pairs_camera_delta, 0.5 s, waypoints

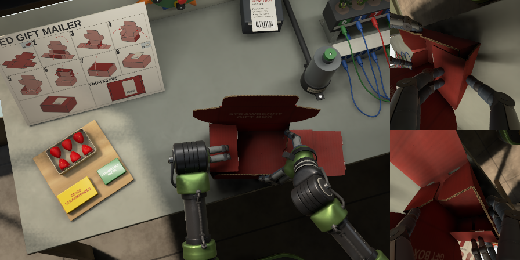R 226 75 1331, -34 -6 94, -44 89 -11, 126, tips 0 -75 143, 12 67 147, -12 70 146. L 56 68 1326, 56 -3 83, -81 19 55, 40, tips 0 29 145, 12 -28 146, -12 -27 146. Base. Camera 2168, 0 -30 -95

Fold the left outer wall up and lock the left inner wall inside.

R: position x=+0 y=+2 z=+6 rotation rx=-1.3 ry=+0.0 rz=-0.1 grip=-15 thumb thumb_x=+0 thumb_y=+6 thumb_z=+2 index index_x=+0 index_y=-1 index_z=+0 middle middle_x=+0 middle_y=-3 middle_z=+0 | L: position x=+3 y=+5 z=+18 rotation rx=-0.5 ry=-12.4 rz=+3.9 grip=-12 thumb thumb_x=+0 thumb_y=-7 thumb_z=-1 index index_x=+0 index_y=+6 index_z=+0 middle middle_x=+0 middle_y=+4 middle_z=-1 | base forward=+0 left=+0 turn_left=+0.0
